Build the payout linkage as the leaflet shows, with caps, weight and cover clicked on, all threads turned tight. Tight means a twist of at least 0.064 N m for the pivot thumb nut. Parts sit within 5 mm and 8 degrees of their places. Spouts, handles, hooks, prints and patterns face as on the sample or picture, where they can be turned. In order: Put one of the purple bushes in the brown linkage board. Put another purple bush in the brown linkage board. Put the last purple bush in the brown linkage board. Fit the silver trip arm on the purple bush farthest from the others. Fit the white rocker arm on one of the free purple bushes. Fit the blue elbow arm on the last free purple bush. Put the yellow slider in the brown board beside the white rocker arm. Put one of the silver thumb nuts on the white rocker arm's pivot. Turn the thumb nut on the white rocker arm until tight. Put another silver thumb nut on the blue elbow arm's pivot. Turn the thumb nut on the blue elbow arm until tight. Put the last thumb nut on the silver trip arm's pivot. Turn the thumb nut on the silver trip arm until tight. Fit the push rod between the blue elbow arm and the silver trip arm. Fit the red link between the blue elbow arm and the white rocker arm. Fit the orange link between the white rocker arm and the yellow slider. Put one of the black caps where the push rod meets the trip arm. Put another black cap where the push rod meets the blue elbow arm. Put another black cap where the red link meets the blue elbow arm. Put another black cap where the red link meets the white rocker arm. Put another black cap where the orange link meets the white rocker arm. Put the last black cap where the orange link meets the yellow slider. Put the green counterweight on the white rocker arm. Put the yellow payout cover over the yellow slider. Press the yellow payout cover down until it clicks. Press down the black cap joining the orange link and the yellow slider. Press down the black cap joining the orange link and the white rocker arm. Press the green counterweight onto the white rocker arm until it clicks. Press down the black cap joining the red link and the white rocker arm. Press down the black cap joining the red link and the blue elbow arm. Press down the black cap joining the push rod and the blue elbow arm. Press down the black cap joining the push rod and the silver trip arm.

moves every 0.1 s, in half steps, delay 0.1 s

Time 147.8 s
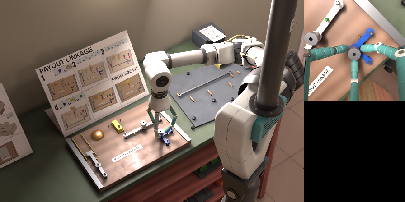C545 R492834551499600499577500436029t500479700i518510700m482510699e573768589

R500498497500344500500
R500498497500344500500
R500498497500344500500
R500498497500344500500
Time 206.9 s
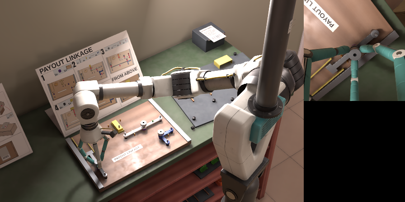C545 R433835517500600500435501424023t500483699i516509700m485509700e516772550

Rt500499500
R500498497t500501500
R500498497500474500500
R500498497500426500500
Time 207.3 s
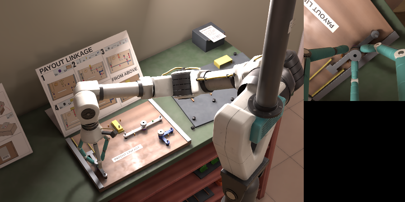C545 R433835517500600500435500424026t500481699i517510700m484510699e516772550

R500498497500382500500
R500498497500356500500e493474516
R500498497500348500500t500499500i501500500m499500500
R500498497499344501500t500498500
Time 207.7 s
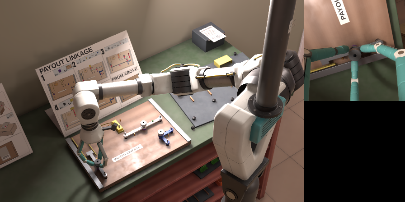C545 R433835517500600500482501402026t500482699i517510700m484510699e515769552

R500498497500344500500
R501498499500344500500m499500501
R500498497500344500500
R500498497499344501500
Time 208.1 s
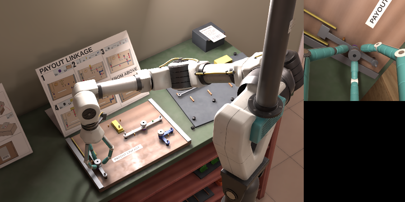C545 R433835517500600500564500424028t500480699i518510700m483510699e514764555

R500498497499344501500e496480510
R501498499499344501500
R501498499500344500500
R501498499500344500500
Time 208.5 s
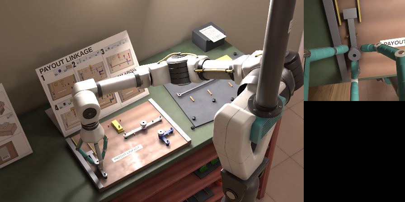C545 R433835517500600500600500502029t500480699i518510700m482511700e513760557

R500498497500344500500
R501498496500344500500
R500498497499344501500
R501498499500344500500e497488503
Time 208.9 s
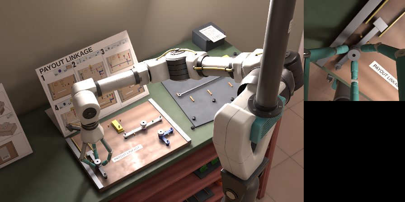C545 R433835517500600500562500578029t500480699i518510700m482511700e512756558

R500498497499344501500
R500498497500344500500
R500498497500344500500
R500498497500346500500
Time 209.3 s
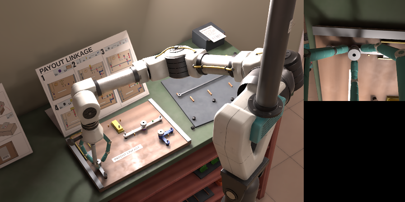C545 R433835517500600499479501598029t500480699i518510700m482511700e512753559

R500498497500346500500
R500498497500344500500
R500498497500370500500t500504501i495498500m505497500
R500498497500416500500
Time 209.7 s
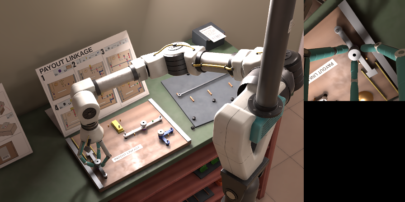C545 R433835517500600500411500546029t500480699i518510700m482511700e511750559

Rt500504500i495497500m505497500
Rt500502499i499499499m502499499
Rt500506498i494496497m507496497
Rt500510496i489493495m512493495
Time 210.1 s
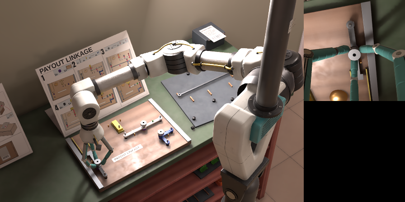C545 R433835517500600500401500511022t500482700i515509700m486508700e510749559

Rt500513496i485491495m515492494
hold
R500496497500526500500t500511497
R500498497500574500500
R501498499500618500500e504518498
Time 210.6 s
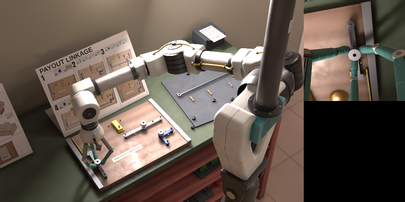C545 R433835517501600500401501511019t500484699i514508699m487508699e510749559

R501498499500644500500
R501498499500652500500
R500498497500656500500
R500498497501656499500
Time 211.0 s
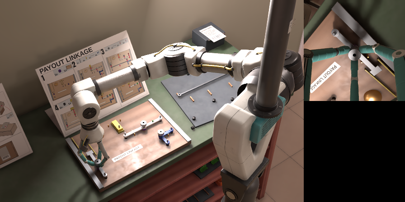C545 R433835517500600499426501568019t500484699i514508699m487508699e511751559

R500498497501656499500
R500498497501656499500e507524493
R501498499500656500500
R501498499500656500500
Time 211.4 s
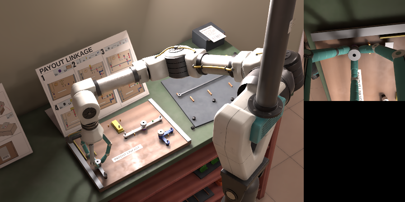C545 R433835517500600499516501599019t500484699i514508699m487508699e512754559

R501498499501656501500
R500498497501656499500
R500498497501656499500i486494495m514491495
R500498497501656499500
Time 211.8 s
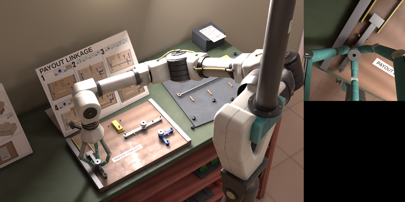C545 R433835517499600499581501559019t500483699i514507699m487508699e513758558

R501498499501656499500
R501498499500656500500e502528486
R501498499500656500500
R501498499500656500500
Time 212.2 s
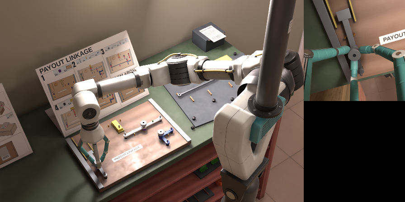C545 R433835517500600500593500465019t500484699i513509699m486508700e514761556

R500498497501656499500
R500498497501656499500
R500498497501656499500e505530477
R500498497501656499500i487491495m516491494
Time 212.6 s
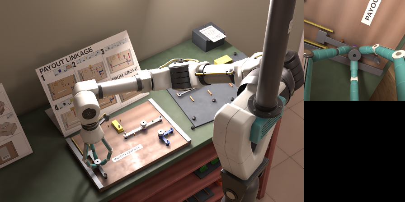C545 R433835517500600500532500405019t500484699i513509699m486508700e515766554

R500498497500656500500
R500498497501630499500
R501498499501584501500
hold
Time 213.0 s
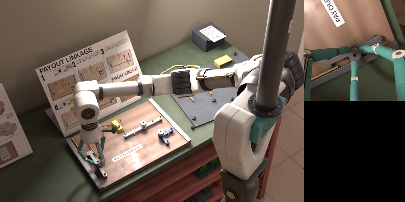C545 R433835517500600500449500414019t500484699i514509699m487508700e516771551

hold
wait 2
Rt500508498i489494496m511493496
Rt500503499i496498499m504498499
Rt500499500i501500500m499500500
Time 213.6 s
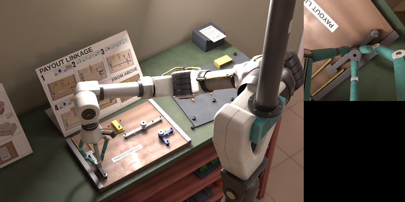C545 R433835517500600500435500424019t500484699i514509700m487508700e516772550

Rt500499500i501500500m499500500
Rt500498500i501500500m498501500
Rt500498500i502501500
Rt500497500i502501500m498501500
Rm498501500
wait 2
